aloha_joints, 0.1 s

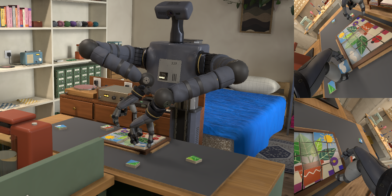R joints 102 15 -116 129 -105 99 -18, 367 -91 62, -6 1 -100, 67 -74 -5, 61, tips 15 9 124, 24 85 126, 6 85 125, -10 41 65, -21 40 59. L joints 95 35 -111 82 128 -52 -62, 555 112 59, 1 5 -100, 4 100 5, 41, tips 15 -19 124, 23 -76 125, 6 -76 125, -10 -41 57, -22 -41 51. Torso joints 695. Base. Camera 1718 781 540, -85 -48 -22, -50 87 3
[1.652, 0.615, -1.936, 1.432, 2.228, -0.913, -1.091, 0.43, 0.015, -0.019, 0.124, 0.023, -0.076, 0.125, 0.006, -0.076, 0.125, -0.010, -0.041, 0.057, -0.022, -0.041, 0.051, 1.775, 0.264, -2.016, 2.259, -1.825, 1.721, -0.322, 0.64, 0.015, 0.009, 0.124, 0.024, 0.085, 0.126, 0.006, 0.085, 0.125, -0.010, 0.041, 0.065, -0.021, 0.040, 0.059, 0.695, 0.000, 0.000, 0.000]

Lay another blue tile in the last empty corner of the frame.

[1.705, 0.609, -2.003, 1.558, 2.166, -0.828, -0.940, 0.28, 0.016, -0.034, 0.122, 0.023, -0.069, 0.124, 0.006, -0.068, 0.123, -0.010, -0.043, 0.056, -0.021, -0.042, 0.051, 1.797, 0.325, -2.073, 2.220, -1.660, 1.732, -0.061, 0.64, 0.015, 0.009, 0.124, 0.024, 0.085, 0.126, 0.006, 0.085, 0.125, -0.010, 0.041, 0.066, -0.021, 0.039, 0.060, 0.695, 0.000, 0.000, 0.000]
